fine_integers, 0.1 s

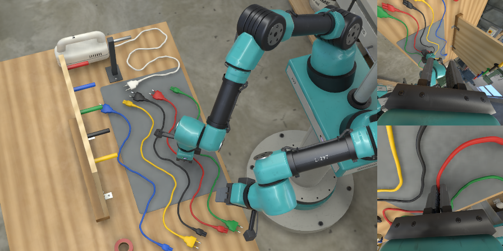R 654 29 27, 0 -1 -100, -48 -88 1, 5. L 640 291 306, 47 -42 -77, 76 -25 60, 30. Camera 957 691 1676, -19 -41 -89, -95 31 5
65365,2876,2737,30323,-7713,66,529,63965,29074,30571,20601,13613,2212,2985

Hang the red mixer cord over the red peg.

65705,2595,6231,29227,-9232,994,0,63972,29072,30566,20600,13615,2212,2985
